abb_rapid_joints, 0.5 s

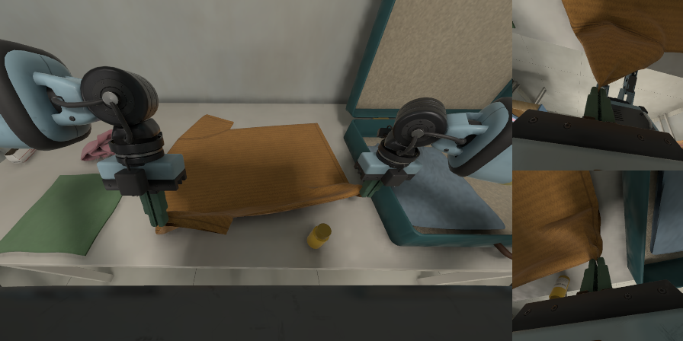R joints 117 61 -94 116 -87 90 -125, 432 -298 100, -11 -1 -99, 0 -100 1, 3. L joints 135 45 -102 122 -53 92 -106, 321 182 189, -46 1 -89, 0 -100 -1, 2. Torso joints 399. Base. Head 0 52. Camera 192 0 496, 62 0 -78, 0 -100 0
T_ROB_R: MoveAbsJ [116.9,61.1,-93.5,115.6,-87.2,90.5,-125.2], vmax, fine, tool0;
T_ROB_R: g_MoveTo 3.2;
T_ROB_L: MoveAbsJ [135.1,45.2,-102.3,122.2,-52.9,92.0,-105.8], vmax, fine, tool0;
T_ROB_L: g_MoveTo 2.3;
Set_torso [398.5];
Set_base [0.0,0.0,0.0];
Set_head [-0.1,51.6];

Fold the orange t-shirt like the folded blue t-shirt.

T_ROB_R: MoveAbsJ [114.2,66.5,-94.9,126.1,-94.8,85.5,-119.6], vmax, fine, tool0;
T_ROB_R: g_MoveTo 5.3;
T_ROB_L: MoveAbsJ [129.2,46.0,-105.5,132.4,-55.4,84.2,-99.8], vmax, fine, tool0;
T_ROB_L: g_MoveTo 0.0;
Set_base [0.0,-0.1,0.0];
Set_head [0.0,51.6];
